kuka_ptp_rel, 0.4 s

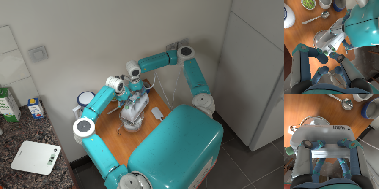R joints 84 61 -73 104 -83 90 8, 452 -242 235, -4 -3 -100, -61 -79 5, 43, tips 0 -29 122, 28 0 122, 0 27 122, -28 0 122. L joints 102 14 -74 73 -79 68 -3, 442 -150 290, 5 -39 -92, 12 -91 40, 6, tips 0 0 123, 19 0 91, 0 -19 91, -19 0 91. Torso joints 436. Base. Camera -345 597 1561, 44 -49 -75, -77 -64 -3

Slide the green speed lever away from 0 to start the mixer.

R: PTP_REL {A1 0.02, A2 -0.06, A3 -0.01, A4 -0.05, A5 0.00, A6 0.02, A7 0.01}
R: GRIP(28.7)
L: PTP_REL {A1 0.50, A2 -3.98, A3 -2.20, A4 0.24, A5 -1.85, A6 -0.83, A7 4.06}
L: GRIP(6.1)
